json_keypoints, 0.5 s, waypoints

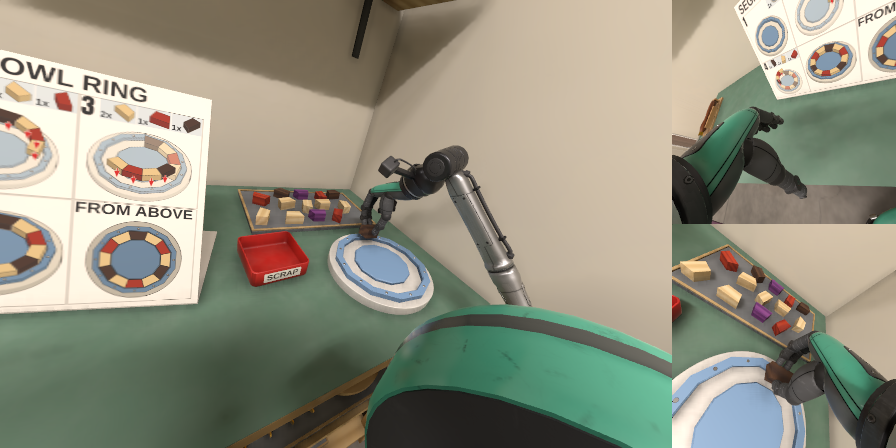R 382 -540 70, 0 0 -100, 89 -46 0, 22, tips 15 28 124, 24 64 125, 6 65 125, -10 42 56, -22 42 51. L 433 148 124, 0 0 -100, -100 0 0, 96, tips 15 12 123, 21 -106 124, 4 -106 125, -13 -107 122, -28 -104 102. Base. Head -52 18. Camera 200 -74 314, 45 -75 -48, -75 -61 25
{"right": {"points": [382.7, -540.7, 189.9, 364.0, -530.5, 70.0, 400.8, -549.7, 69.8], "thumb": [15.1, 27.8, 124.1], "index": [23.7, 64.0, 125.1], "middle": [6.3, 64.7, 125.0], "ring": [-9.8, 42.1, 56.0], "little": [-21.7, 41.6, 51.0]}, "left": {"points": [432.4, 148.2, 243.9, 374.9, 148.0, 123.7, 490.9, 148.2, 124.2], "thumb": [15.1, 12.0, 123.1], "index": [21.1, -105.7, 124.2], "middle": [4.0, -106.2, 125.3], "ring": [-12.5, -106.9, 121.5], "little": [-28.1, -104.4, 102.2]}, "base": [0.0, 0.0, 0.000], "head": [-0.913, 0.316]}

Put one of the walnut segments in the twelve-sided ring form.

{"right": {"points": [381.9, -534.9, 185.2, 370.3, -528.0, 65.2, 394.1, -541.3, 65.2], "thumb": [16.1, 38.9, 121.2], "index": [22.8, 57.9, 123.3], "middle": [6.1, 59.3, 123.1], "ring": [-10.1, 41.5, 56.2], "little": [-21.2, 41.2, 51.8]}, "left": {"points": [432.3, 147.5, 244.3, 374.4, 147.6, 124.2, 490.4, 147.6, 124.4]}, "base": [0.4, 0.1, 0.001]}
